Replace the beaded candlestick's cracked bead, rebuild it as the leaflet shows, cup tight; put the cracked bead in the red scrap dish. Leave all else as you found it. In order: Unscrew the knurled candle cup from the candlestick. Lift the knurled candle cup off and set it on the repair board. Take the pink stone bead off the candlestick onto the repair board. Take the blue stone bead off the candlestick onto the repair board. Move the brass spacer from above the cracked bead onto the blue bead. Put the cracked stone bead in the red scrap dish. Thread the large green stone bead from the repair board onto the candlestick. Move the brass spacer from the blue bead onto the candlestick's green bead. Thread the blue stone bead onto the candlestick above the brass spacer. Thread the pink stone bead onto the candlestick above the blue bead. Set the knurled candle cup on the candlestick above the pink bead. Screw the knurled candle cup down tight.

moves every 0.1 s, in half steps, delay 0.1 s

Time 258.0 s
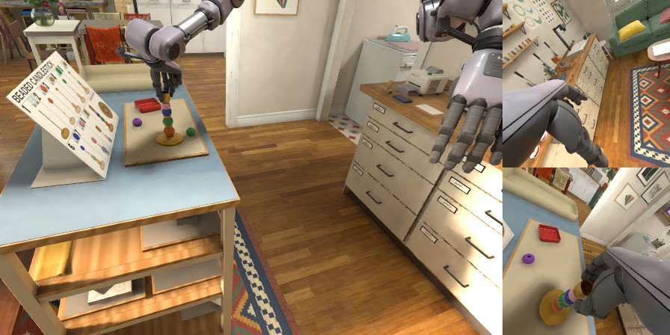C535 R440588469500600500517500599037t515521624i523573625m505573626r489540566l473537559e489514498 L586551345500600500550500586096t515512623i526395624m505394625r484394622l460398603e622518441

hold
hold
hold
Rt500504500i500497500m500496500
Rt500505500i500495500m500494500
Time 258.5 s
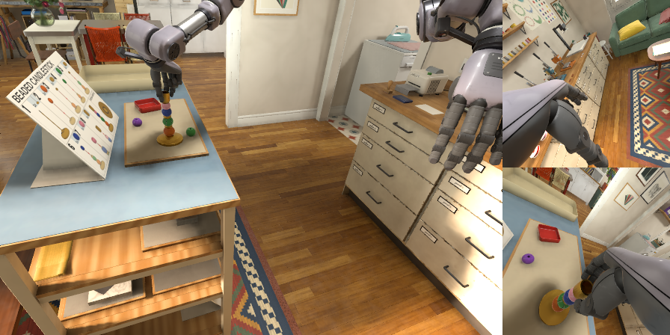C535 R439588469500600500517500599037t515521624i523573625m505573626r489540566l473537559e488513498 L586551345500600500550500586096t515512623i526395624m505394625r484394622l460398603e622518441

Rt500505500
Rt500504500i500495500m500494500
Rt500499500i500495500
Rt501503499i500499500m500498499
